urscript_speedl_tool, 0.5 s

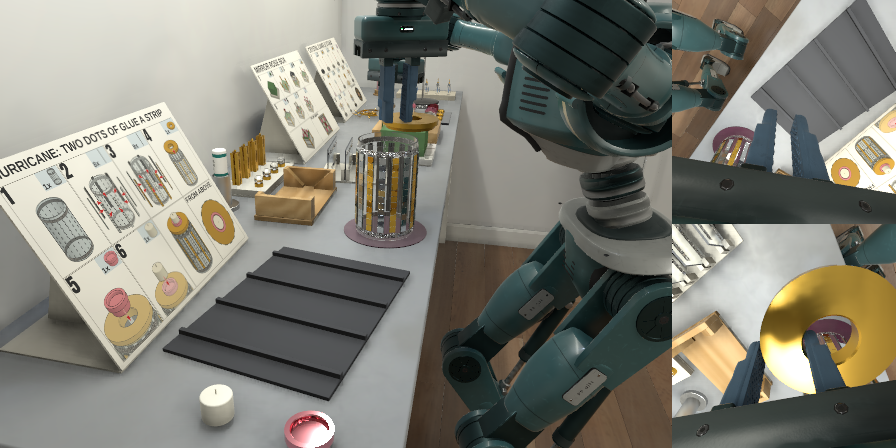R 125 256 1186, -2 100 0, 86 2 -51, 38. L 82 153 727, 0 100 -1, -98 0 -21, 16. Base. Camera 459, 0 40 92, 100 0 0

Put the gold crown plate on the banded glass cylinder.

speedl(in_tool([-0.180, 0.082, -0.100, -0.01, 0.00, 0.00]), a=5) # right
rq_move(185) # right
speedl(in_tool([0.000, 0.000, 0.000, 0.00, 0.00, 0.00]), a=5) # left
rq_move(219) # left
set_base([0.000, 0.000, 0.000])
